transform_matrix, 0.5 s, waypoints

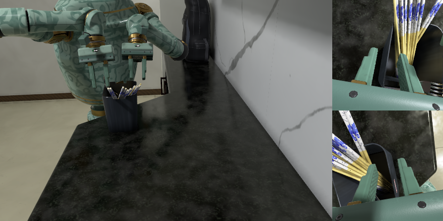R 429 -281 168, 32 -20 -93, -67 -74 -7, 32. L 469 -152 170, 46 -49 -74, -67 -74 7, 32. Camera 1235 -818 479, -63 66 -40, 73 68 -3
right matrix: 0.676 -0.666 0.316 0.429 -0.640 -0.743 -0.198 -0.281 0.367 -0.068 -0.928 0.168; gripper: 0.032
left matrix: 0.580 -0.671 0.462 0.469 -0.466 -0.738 -0.487 -0.152 0.668 0.067 -0.741 0.170; gripper: 0.032

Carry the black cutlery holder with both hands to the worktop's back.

right matrix: 0.676 -0.666 0.315 0.433 -0.640 -0.743 -0.198 -0.280 0.366 -0.068 -0.928 0.114
left matrix: 0.580 -0.671 0.462 0.465 -0.466 -0.738 -0.487 -0.161 0.668 0.067 -0.741 0.118
